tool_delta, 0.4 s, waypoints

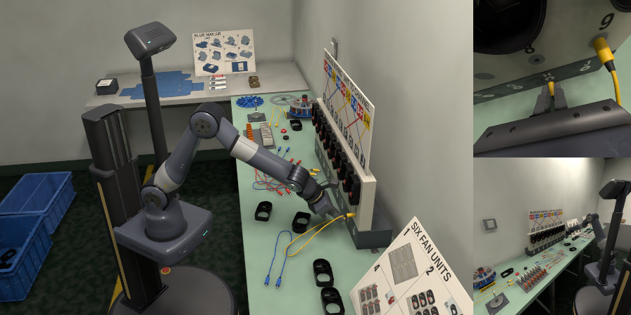R 290 907 1150, 65 76 3, 4 0 -100, 11. Base. Camera 956, -3 49 87, 100 6 0

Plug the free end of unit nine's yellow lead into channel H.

R510500508500500500490 B500500500
